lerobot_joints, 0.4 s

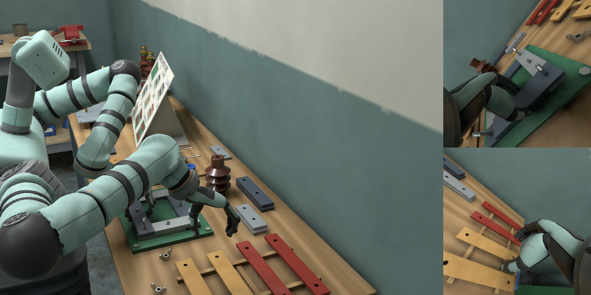R joints 135 120 -105 136 -129 86 -144, 451 -374 951, 0 0 -100, 97 -26 0, 53, tips 12 6 104, 18 72 105, 4 73 105. L joints 131 19 -96 127 -144 105 -76, 360 -62 833, 2 3 -100, -100 1 -2, 34, tips 14 -16 104, 18 -62 105, 4 -62 105. Torso joints 123. Base. Camera 169 -1143 1493, 34 85 -40, 93 -37 -2
{"right_j1.pos": 134.8, "right_j2.pos": 119.5, "right_j3.pos": -105.2, "right_j4.pos": 135.6, "right_j5.pos": -129.3, "right_j6.pos": 86.0, "right_j7.pos": -144.2, "right_grip.pos": 66, "right_thumb_x.pos": 12.3, "right_thumb_y.pos": 6.1, "right_thumb_z.pos": 104.5, "right_index_x.pos": 17.7, "right_index_y.pos": 71.7, "right_index_z.pos": 105.3, "right_middle_x.pos": 4.0, "right_middle_y.pos": 72.6, "right_middle_z.pos": 105.1, "left_j1.pos": 131.2, "left_j2.pos": 19.4, "left_j3.pos": -95.5, "left_j4.pos": 126.6, "left_j5.pos": -143.7, "left_j6.pos": 105.1, "left_j7.pos": -75.9, "left_grip.pos": 42, "left_thumb_x.pos": 13.5, "left_thumb_y.pos": -15.9, "left_thumb_z.pos": 104.5, "left_index_x.pos": 17.8, "left_index_y.pos": -61.8, "left_index_z.pos": 105.1, "left_middle_x.pos": 4.0, "left_middle_y.pos": -62.4, "left_middle_z.pos": 105.4, "t1.pos": 123.0, "forward.pos": 0.0, "left.pos": 0.0, "turn_left.pos": 0.0}

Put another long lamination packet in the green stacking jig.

{"right_j1.pos": 134.8, "right_j2.pos": 119.5, "right_j3.pos": -105.2, "right_j4.pos": 135.5, "right_j5.pos": -129.3, "right_j6.pos": 86.0, "right_j7.pos": -144.2, "right_grip.pos": 66, "right_thumb_x.pos": 12.3, "right_thumb_y.pos": 5.8, "right_thumb_z.pos": 104.5, "right_index_x.pos": 17.4, "right_index_y.pos": 71.8, "right_index_z.pos": 105.2, "right_middle_x.pos": 4.0, "right_middle_y.pos": 72.7, "right_middle_z.pos": 105.0, "left_j1.pos": 131.2, "left_j2.pos": 19.3, "left_j3.pos": -95.6, "left_j4.pos": 126.5, "left_j5.pos": -143.7, "left_j6.pos": 105.0, "left_j7.pos": -75.9, "left_grip.pos": 53, "left_thumb_x.pos": 13.3, "left_thumb_y.pos": -9.5, "left_thumb_z.pos": 104.6, "left_index_x.pos": 18.0, "left_index_y.pos": -67.6, "left_index_z.pos": 105.2, "left_middle_x.pos": 3.9, "left_middle_y.pos": -68.3, "left_middle_z.pos": 105.4, "t1.pos": 123.0, "forward.pos": 0.0, "left.pos": 0.0, "turn_left.pos": 0.0}
